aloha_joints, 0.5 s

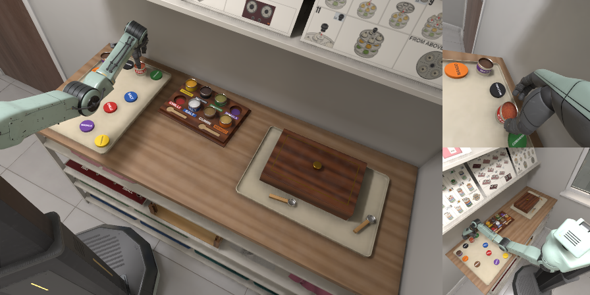R joints 48 53 51 23 -75 -39, 664 -509 85, 0 1 -100, 99 -16 0, 60, tips 19 16 149, 31 96 150, 8 96 150, -13 49 80. Torso joints 645. Base. Camera -513 -375 1075, 49 -26 -83, -39 -92 5
[0.837, 0.918, 0.887, 0.404, -1.302, -0.684, 0.52, 0.019, 0.016, 0.149, 0.031, 0.096, 0.150, 0.008, 0.096, 0.150, -0.013, 0.049, 0.080, 0.645, 0.000, 0.000, 0.000]

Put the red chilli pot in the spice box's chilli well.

[0.838, 0.914, 0.880, 0.405, -1.288, -0.691, 0.52, 0.019, 0.016, 0.149, 0.031, 0.096, 0.150, 0.008, 0.095, 0.150, -0.013, 0.048, 0.079, 0.645, 0.000, 0.000, 0.000]
